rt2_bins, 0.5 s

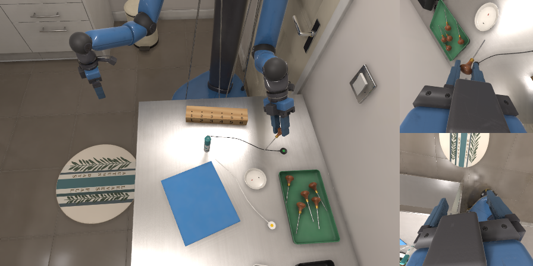R 586 -347 886, 5 -1 -100, -71 -71 -3, 94. L 545 403 954, 44 43 -79, -37 -72 -59, 29. Base. Camera 1092 290 1757, -46 -16 -87, -37 93 2

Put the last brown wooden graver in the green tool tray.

0 128 128 128 128 128 128 0 149 165 113 84 98 177 255 128 128 128
